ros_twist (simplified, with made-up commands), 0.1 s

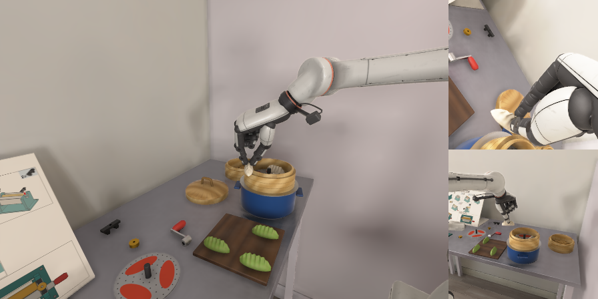R 580 62 214, 26 -19 -95, 83 54 11, 0, tips 22 55 177, 23 78 179, 9 62 97, -14 58 87, -31 57 78. Base. Camera 228 555 428, 65 -70 -29, -73 -68 0

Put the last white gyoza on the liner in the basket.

twist: {linear: {x: 0.065, y: -0.193, z: 0.067}, angular: {x: -0.01, y: 0.02, z: -0.31}}
gripper: {position: 0.000}
thumb: {thumb_x: 0.000, thumb_y: 0.000, thumb_z: 0.000}
index: {index_x: 0.000, index_y: 0.000, index_z: 0.000}
middle: {middle_x: 0.000, middle_y: 0.000, middle_z: 0.000}
ring: {ring_x: 0.000, ring_y: 0.000, ring_z: 0.000}
little: {little_x: 0.000, little_y: 0.000, little_z: 0.000}
cmd_vel: {linear: {x: 0.000, y: 0.000}, angular: {z: 0.00}}
